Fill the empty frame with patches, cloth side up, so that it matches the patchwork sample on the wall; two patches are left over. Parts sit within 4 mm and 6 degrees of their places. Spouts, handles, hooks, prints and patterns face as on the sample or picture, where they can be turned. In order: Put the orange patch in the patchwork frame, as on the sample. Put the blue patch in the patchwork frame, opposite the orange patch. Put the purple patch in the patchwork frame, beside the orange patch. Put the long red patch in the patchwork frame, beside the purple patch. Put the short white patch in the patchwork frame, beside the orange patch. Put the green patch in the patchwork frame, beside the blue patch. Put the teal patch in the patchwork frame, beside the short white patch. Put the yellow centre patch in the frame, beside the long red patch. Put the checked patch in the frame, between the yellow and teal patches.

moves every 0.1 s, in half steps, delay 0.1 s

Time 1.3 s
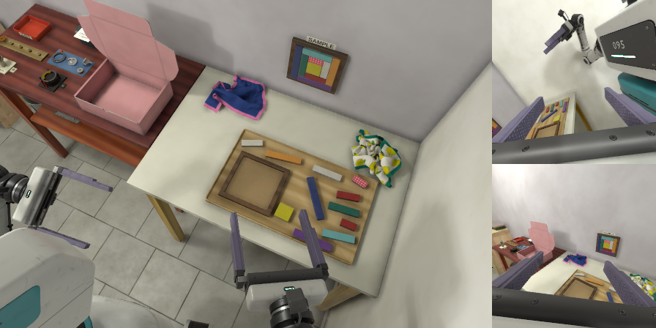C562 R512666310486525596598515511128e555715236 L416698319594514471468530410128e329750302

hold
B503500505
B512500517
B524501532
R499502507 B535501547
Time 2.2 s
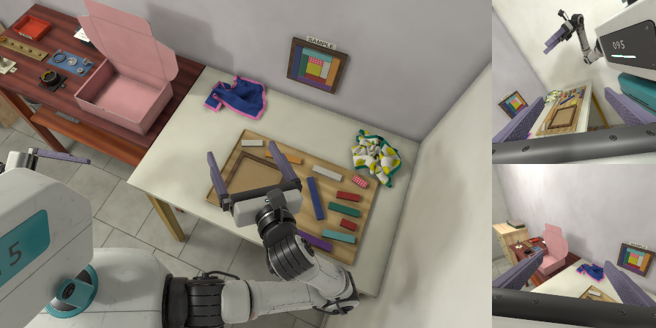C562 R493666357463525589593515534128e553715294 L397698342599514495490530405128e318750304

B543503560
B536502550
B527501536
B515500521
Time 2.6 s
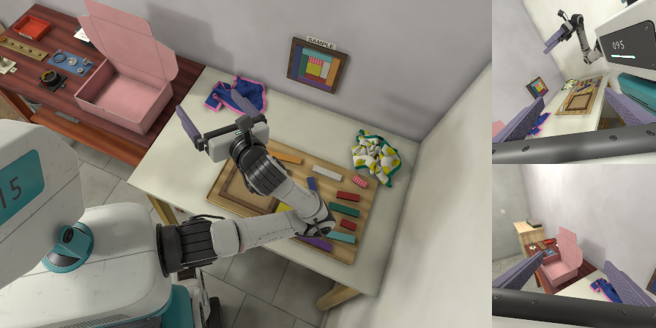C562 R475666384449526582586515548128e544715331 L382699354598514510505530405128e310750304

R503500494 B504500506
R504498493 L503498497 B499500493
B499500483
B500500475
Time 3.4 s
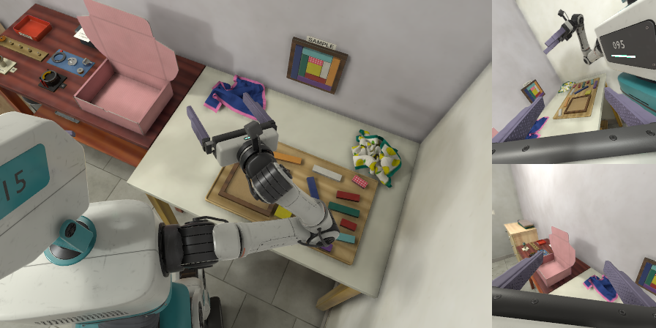C562 R489665375461525589592515536128e549716315 L393699359599514497492530405128e314750319

L501500501 B500500438
B500500433
B500500428
B500500424
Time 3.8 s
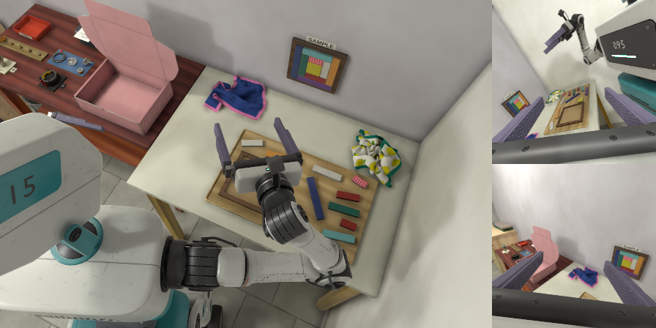C562 R509666356483525595598515514128e553716287 L412699363595514473470530409128e324750340

B500500422
B500500421
B500500421
R500500500 L500500500500500500500 B500500422
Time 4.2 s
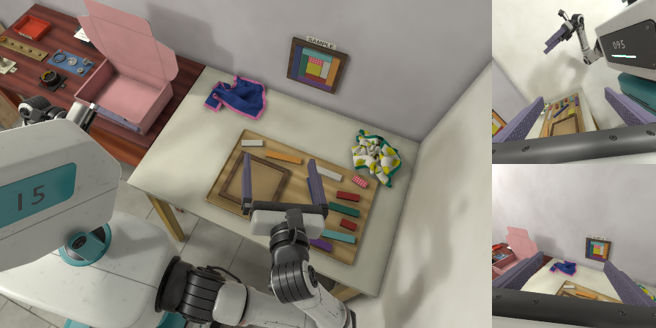C562 R523666334504525597599515492128e550716254 L429699362587514453451530418128e341750361

B500500423
B500500426
B500500430
B500500434
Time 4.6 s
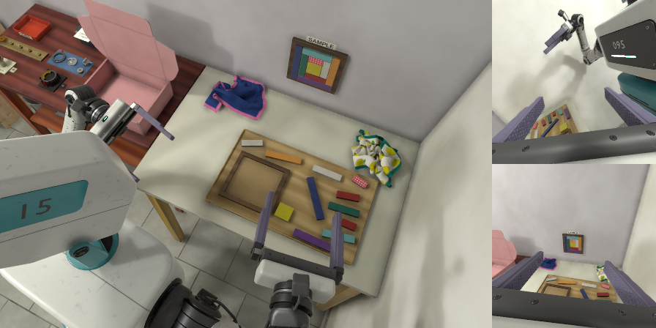C562 R532666309526525593594515470128e540716224 L447699357574514434434530431128e362750376

B500500440
B500500447
B500500454
L499500501 B500500461
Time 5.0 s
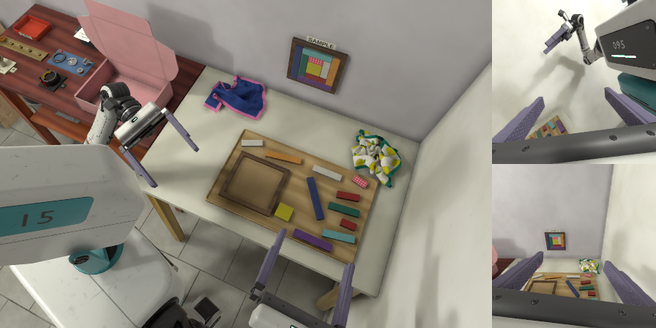C562 R535666289541525588588515455128e529716204 L460699351562514423423530444128e378750384

R500500503 B500500470
B500500479
L499500501 B500500487
hold
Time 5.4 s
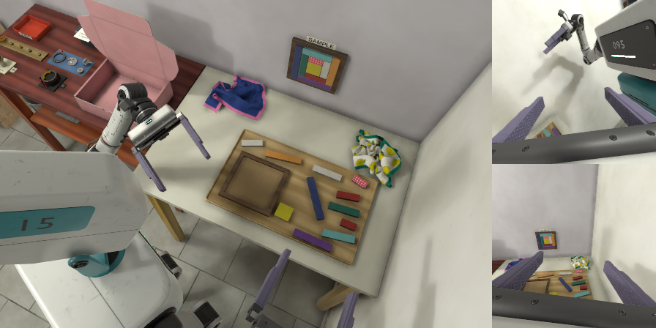C562 R535666281547525584584515448128e523716196 L464698348556514419419530449128e386750387

hold
hold
hold
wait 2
L511500505499498501500
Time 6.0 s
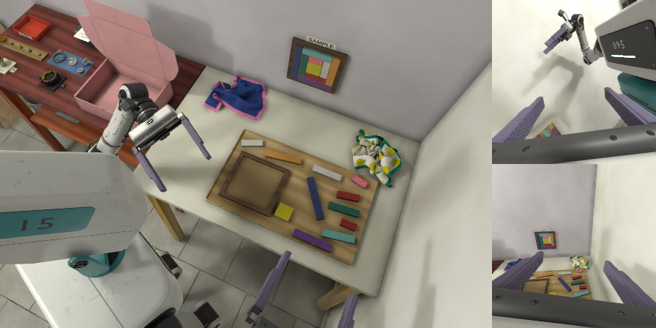C562 R535666281547525584584515448128e523715196 L464699348557514419419530449128e386750387

L531504516496496507500
L557508527495492514500
L583516538492486520500
L603528549492480526500
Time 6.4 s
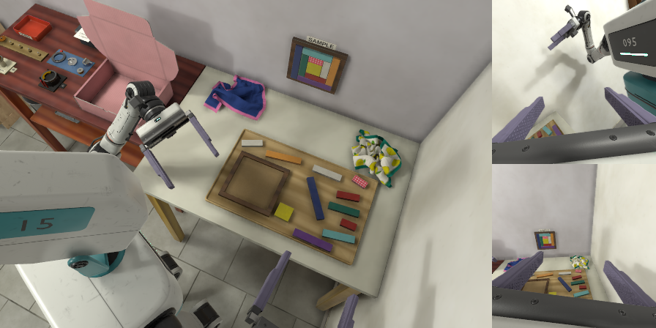C562 R535665281547525584584515448128e523715196 L474700352559516421420522445128e391747390

L620542560495474531500e539462529
L631556569498470537500e542452535
L633572578502464538500e544448532
L625586590508460538500e543446528
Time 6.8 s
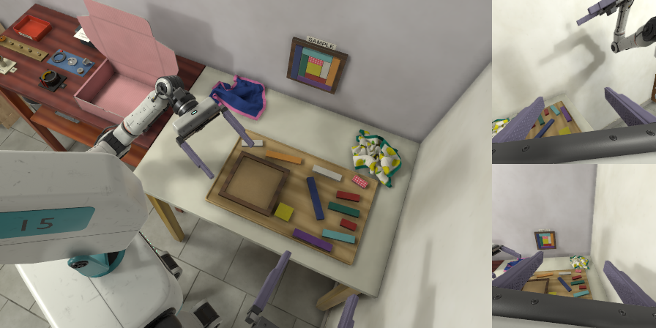C562 R535666281547525584584515448128e523715196 L500710366567530432429500430128e401737396

L609592600513458538500e539442526
L588588610518458534500e534442525
L567578615522460529500e529446519
L546564611522464524500e521452515
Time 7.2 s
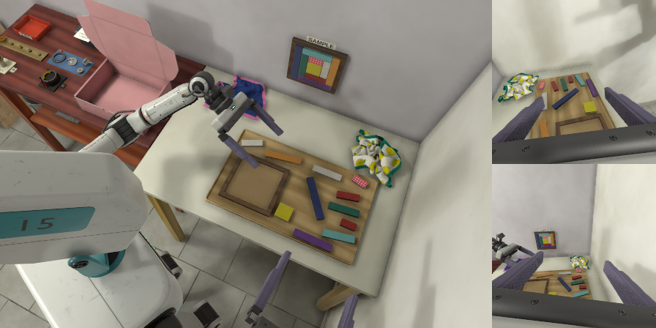C562 R535666281547525584584515448128e523715196 L524732391572557461457493410128e409725401

L530548596519468518500e514460511
L515532573516476512500e509472508
L506516542510486507500
L502504518
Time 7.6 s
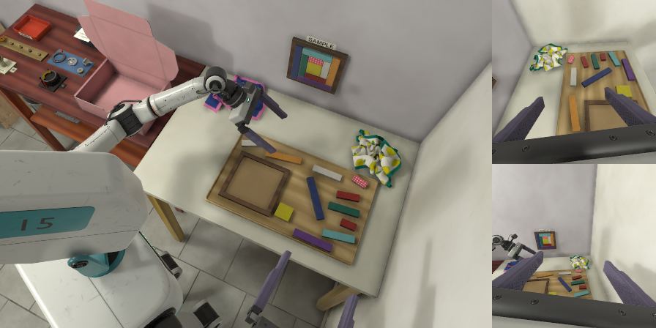C562 R535666281547525584584515448128e523716196 L529739407571568480473500404128e412718403

hold
L500500500
hold
hold
R501500501
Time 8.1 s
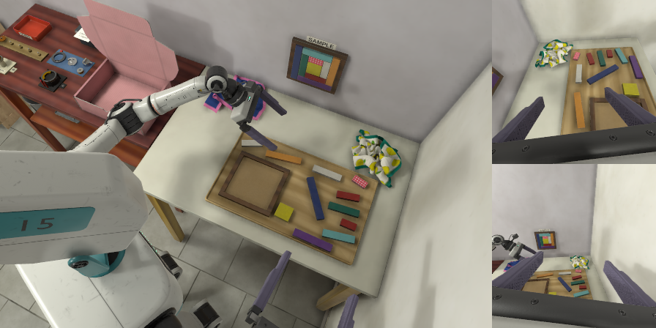C562 R535666281547525584584515448128e523715196 L529739407571568481474500403128e412718403

R504502504500498500500
R509506508499496501500
R512508514497494503500e506506508
R513510518497492503500e509506514
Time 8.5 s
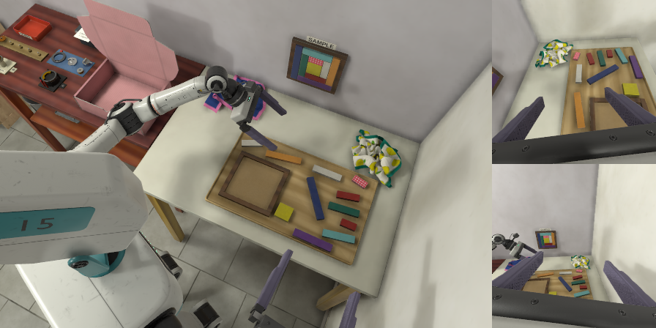C562 R537667283545527585585516451128e523716197 L529739407571568481474500403128e412718403

R517514522497492503500e509510517
R523518528496490504500e507512515
R526522534496488504500e509512520
R525528541496486504500e510514524
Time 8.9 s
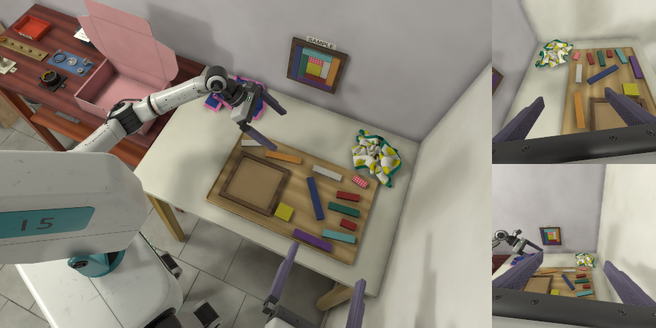C562 R542671289537531588589517457128e525719201 L529739407571568481474500403128e412718403

R526532548493486504500e512514520
R528538552493484504500e510514524
R525546558493484504500e512516528
R524552562492484503500e513516532
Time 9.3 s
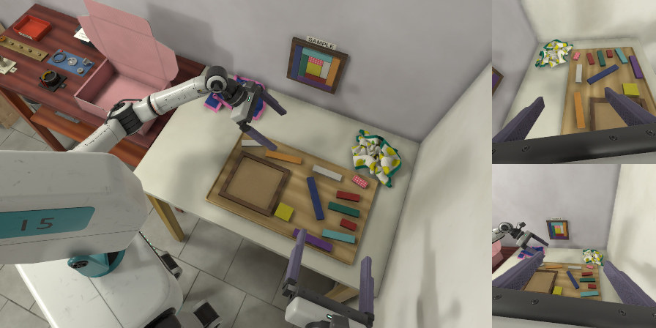C562 R548679301524537590593518467128e528722206 L529739407571568481474500403128e412718403

R518558568490482502500e513512532
R515564570490480499500e512516537
R508570572489480497500e512514537
R504574573489482497500
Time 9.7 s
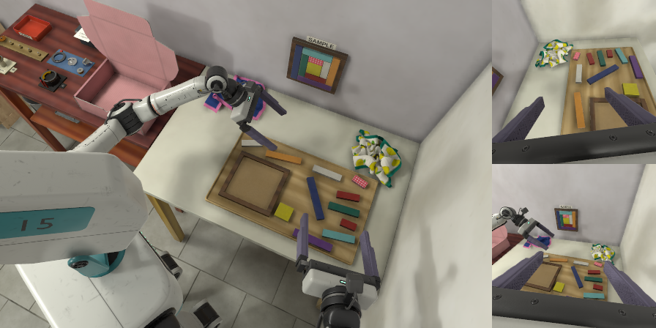C562 R551693316511544589597516480128e531724214 L529739407571568481474500403128e412718403

R498578571487482496500
R493580568486480495500e512506537
R490580565486480495500e512502534
R485580561487482493500e510502532
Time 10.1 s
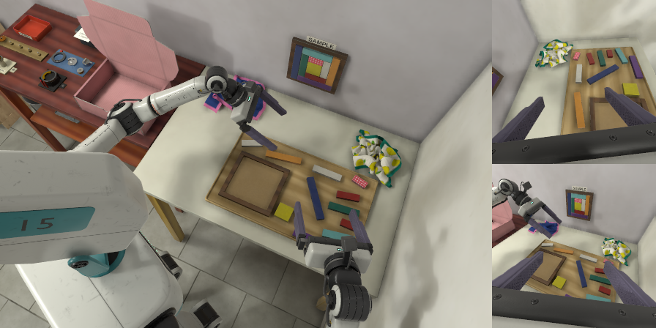C562 R550711332499554584599511494128e534726222 L529739407571568481474500403128e412718403

R482578553486482492500e509502528
R481574546486484492500e508500527
R481568540489484492500e506500525
R482560533490486493500e505502521
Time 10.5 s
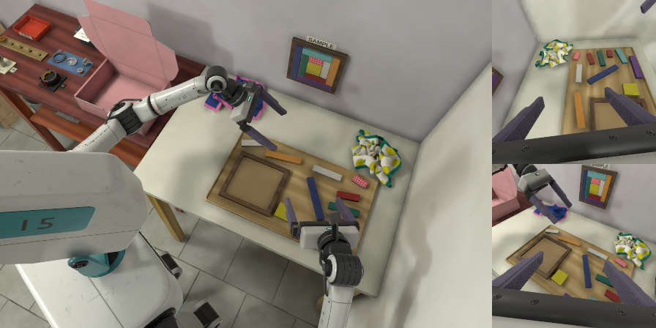C562 R546728343492562578600505507128e535726229 L529739407571568481474500403128e412718403

R485554524490488493500e505500518
R488544519493490493500e503498514
R492534514494492494500e503500511
R493524510496494496500e503500508
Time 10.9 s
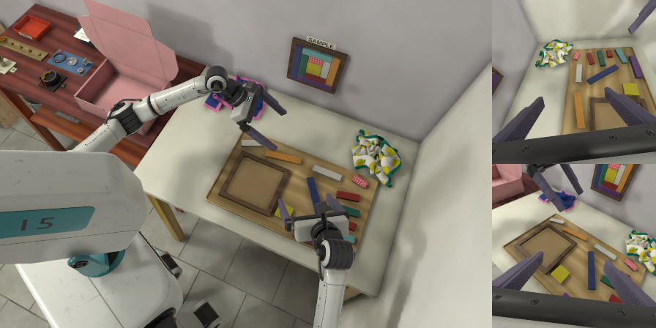C562 R543738347489567573599501515128e536726232 L529739407571568481474500403128e412718403

R494514506
hold
hold
hold
hold
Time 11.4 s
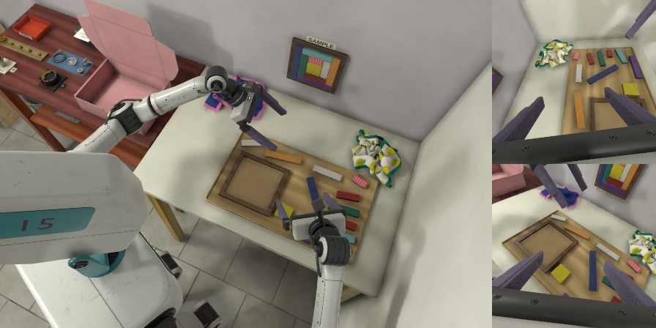C562 R542740348489568572599500516128e536726233 L529739407571568481474500403128e412718403

R500508500e500508500 L500508500e500506500
R500524500e500522500 L500524500e500522500
R500540500e499536499 L500540500e500536500
R501550499e497542497 L500550500e499544499
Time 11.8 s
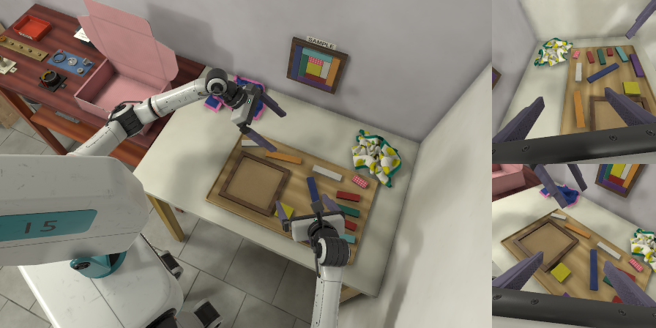C562 R542747348488568572599500516128e536731233 L529746407571568481474500403128e412723403

R500544500e499540499 L500544500e499542499
R501538501e500538500 L500540500e500538500
R500534500e501536501 L500536500e500536500
R500536500e501536501 L500536500e500536500
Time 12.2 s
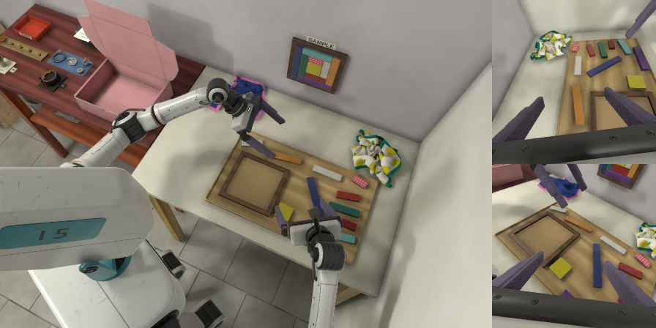C562 R542755348489568572599500516128e536740232 L529754407571568481474500403128e412732403

R500536500e501536501 L500536500e501536501
R500536500e501538501 L500536500e501538501
R500528500e504536504 L500528500e504536501
R500512500e503520503 L500512500
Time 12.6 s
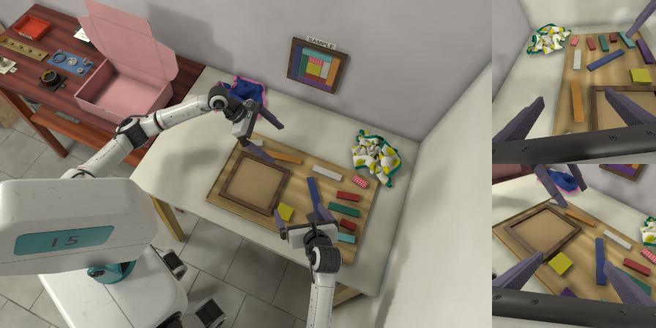C562 R542762348489568572599500516128e536748233 L529762407571568481474500403128e412740403

hold
hold
hold
hold
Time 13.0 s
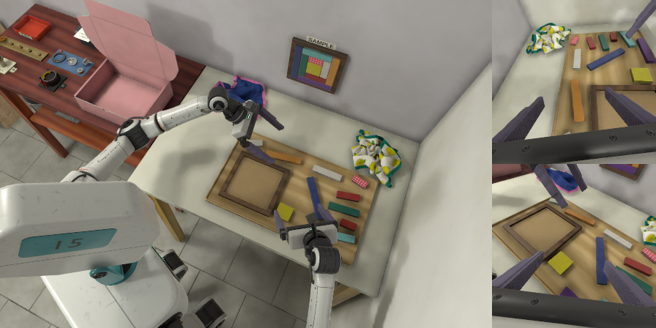C562 R542762348489568572599500516128e537748233 L529762407571568481474500403128e412741403

R522504518500500500460 L522530491500500500460
R544508537500500500460 L541554484500502500460
R563518553497500500460 L532542487500502500460
R570528557 L510512496500500500460
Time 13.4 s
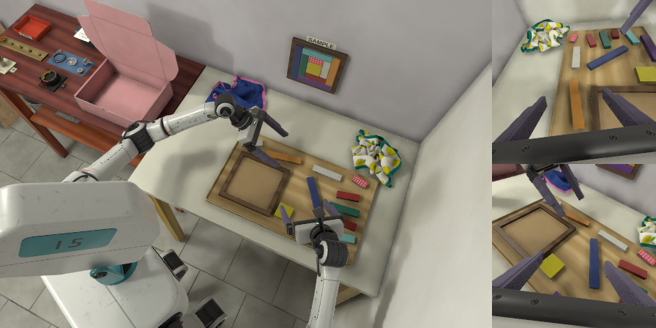C562 R551764355488569572599501516128e538748241 L534769405571568480473500404096e416743400

R559528549 L499500501501498501460
R543526536500502497460 L500500500501500501460
R524514518500502497460 L500500500500500500460
R507504504500502500467 L500500500499500499469
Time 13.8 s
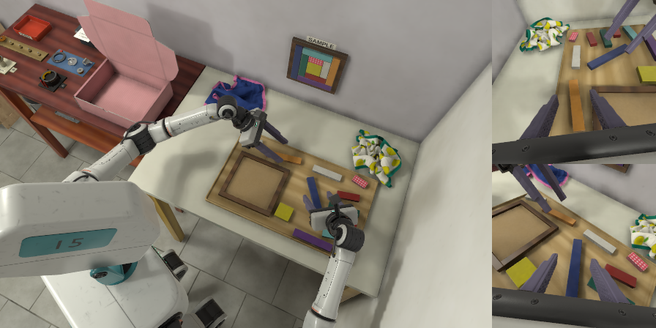C562 R560769363488569571599500516048e538748251 L534769405570568481473500404048e417743400

hold
hold
hold
hold
L508514497500498500500
